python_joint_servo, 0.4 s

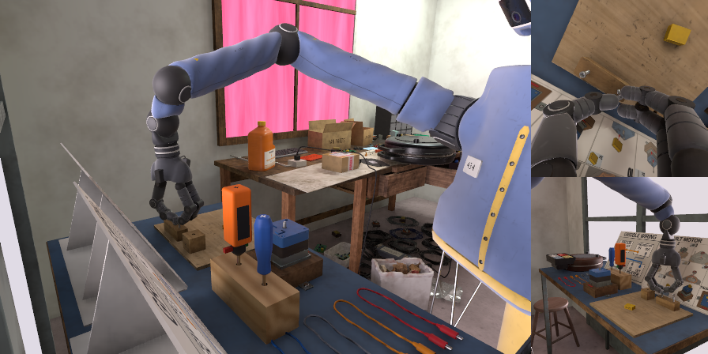R joints 118 23 -126 85 -71 30 -5, 863 -171 59, -6 -1 -100, -89 45 5, 0, tips 0 -13 158, 15 11 160, -15 8 159. Torso joints 519. Base. Camera 686 665 401, -6 -96 -26, -100 7 0
arm.servo_j([2.061, 0.402, -2.195, 1.490, -1.235, 0.524, -0.086])
arm.gripper.move(0.000)
arm.move_thumb(0.000, -0.013, 0.158)
arm.move_index(0.015, 0.011, 0.160)
arm.move_middle(-0.015, 0.008, 0.159)
torso.move(0.519)
base.move(0.000, 0.000, 0.000)

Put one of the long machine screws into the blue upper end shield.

arm.servo_j([2.108, 0.395, -2.198, 1.482, -1.261, 0.567, -0.102])
arm.move_thumb(0.000, -0.012, 0.158)
arm.move_index(0.015, 0.009, 0.159)
arm.move_middle(-0.015, 0.007, 0.159)
